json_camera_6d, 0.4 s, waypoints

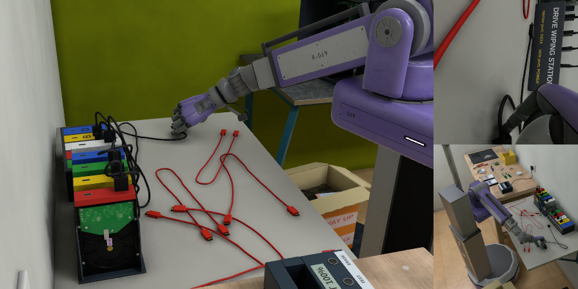R -107 -44 1456, -56 39 73, -65 35 -68, 10, tips 17 28 122, 15 69 123, 6 36 87, -8 31 78, -18 32 70. Base. Camera 604, 2 -90 -43
{"arm": {"position": [-0.107, -0.044, 1.456], "rotation": [0.524, 0.850, -0.056, -0.646, 0.354, -0.677], "gripper": 0.010, "thumb": [0.017, 0.028, 0.122], "index": [0.015, 0.069, 0.123], "middle": [0.006, 0.036, 0.087], "ring": [-0.008, 0.031, 0.078], "little": [-0.018, 0.032, 0.070]}, "base": [0.000, 0.000, 0.000]}

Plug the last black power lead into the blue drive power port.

{"arm": {"position": [-0.092, -0.061, 1.467], "rotation": [0.525, 0.849, -0.057, -0.646, 0.354, -0.676], "gripper": 0.012, "thumb": [0.016, 0.027, 0.122], "index": [0.015, 0.068, 0.123], "middle": [0.006, 0.036, 0.086], "ring": [-0.008, 0.031, 0.078], "little": [-0.017, 0.033, 0.071]}, "base": [0.000, 0.000, 0.000]}
